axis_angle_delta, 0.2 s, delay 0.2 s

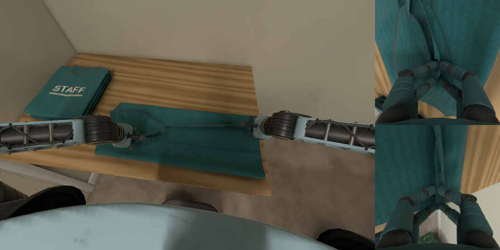R 484 -227 826, 50 0 -87, 87 0 50, 0, tips 19 -8 129, 19 7 129, -19 9 130, -19 -7 129. L 364 270 829, 38 0 -93, -93 0 -38, 0, tips 18 9 129, 19 -6 128, -19 -9 129, -19 8 129. Base. Head 8 58. Camera 121 10 1374, 52 7 -85, 14 -99 0

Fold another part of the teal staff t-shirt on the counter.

right position: -0.2 0.0 0.0; thumb: 0.0 1.0 -0.5; index: 0.0 -1.5 -0.8; middle: 0.0 -1.9 -1.0; ring: 0.0 1.8 -0.9
left position: -0.4 0.0 -0.1; rotation: 0.10 1.00 -0.01 1.4; thumb: 0.0 -0.9 -0.5; index: 0.0 1.4 -0.8; middle: 0.0 1.8 -0.9; ring: 0.0 -1.7 -0.9
base: 0.0 0.0 0.0
head: 0.1 0.0
